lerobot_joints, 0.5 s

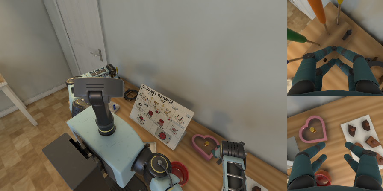R joints 83 115 -70 133 85 -79 132, 365 -459 201, 40 -16 -90, -38 -92 0, 46, tips 19 -31 131, 19 31 131, -19 32 131, -19 -31 131. L joints 67 72 -68 81 -116 71 -41, 556 536 89, 34 27 -90, 61 -79 0, 6, tips 18 9 130, 19 -13 131, -19 -5 131, -19 6 131. Torso joints 704. Base. Camera -108 -288 874, 59 43 -68, 61 -79 4
{"right_j1.pos": 82.7, "right_j2.pos": 114.6, "right_j3.pos": -69.8, "right_j4.pos": 132.5, "right_j5.pos": 84.6, "right_j6.pos": -78.7, "right_j7.pos": 132.4, "right_grip.pos": 42, "right_thumb_x.pos": 18.6, "right_thumb_y.pos": -31.2, "right_thumb_z.pos": 131.1, "right_index_x.pos": 18.6, "right_index_y.pos": 31.5, "right_index_z.pos": 131.1, "right_middle_x.pos": -18.6, "right_middle_y.pos": 31.6, "right_middle_z.pos": 131.4, "right_ring_x.pos": -18.6, "right_ring_y.pos": -30.8, "right_ring_z.pos": 130.6, "left_j1.pos": 67.1, "left_j2.pos": 72.2, "left_j3.pos": -68.5, "left_j4.pos": 80.9, "left_j5.pos": -115.9, "left_j6.pos": 70.8, "left_j7.pos": -41.1, "left_grip.pos": 5, "left_thumb_x.pos": 18.4, "left_thumb_y.pos": 9.1, "left_thumb_z.pos": 130.4, "left_index_x.pos": 18.6, "left_index_y.pos": -13.2, "left_index_z.pos": 130.5, "left_middle_x.pos": -18.6, "left_middle_y.pos": -4.7, "left_middle_z.pos": 131.0, "left_ring_x.pos": -18.6, "left_ring_y.pos": 5.9, "left_ring_z.pos": 131.2, "t1.pos": 704.2, "forward.pos": 0.0, "left.pos": 0.0, "turn_left.pos": 0.0}

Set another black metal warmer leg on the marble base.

{"right_j1.pos": 82.7, "right_j2.pos": 114.6, "right_j3.pos": -69.8, "right_j4.pos": 132.5, "right_j5.pos": 84.7, "right_j6.pos": -78.7, "right_j7.pos": 132.4, "right_grip.pos": 42, "right_thumb_x.pos": 18.6, "right_thumb_y.pos": -31.1, "right_thumb_z.pos": 131.0, "right_index_x.pos": 18.6, "right_index_y.pos": 31.7, "right_index_z.pos": 131.1, "right_middle_x.pos": -18.6, "right_middle_y.pos": 31.5, "right_middle_z.pos": 131.5, "right_ring_x.pos": -18.6, "right_ring_y.pos": -30.5, "right_ring_z.pos": 130.6, "left_j1.pos": 73.3, "left_j2.pos": 72.9, "left_j3.pos": -68.6, "left_j4.pos": 82.0, "left_j5.pos": -114.3, "left_j6.pos": 76.7, "left_j7.pos": -42.8, "left_grip.pos": 0, "left_thumb_x.pos": 18.5, "left_thumb_y.pos": -1.0, "left_thumb_z.pos": 125.3, "left_index_x.pos": 18.6, "left_index_y.pos": 3.7, "left_index_z.pos": 122.6, "left_middle_x.pos": -18.6, "left_middle_y.pos": 13.6, "left_middle_z.pos": 120.8, "left_ring_x.pos": -18.6, "left_ring_y.pos": -12.7, "left_ring_z.pos": 121.0, "t1.pos": 704.1, "forward.pos": -0.1, "left.pos": 0.1, "turn_left.pos": 0.0}
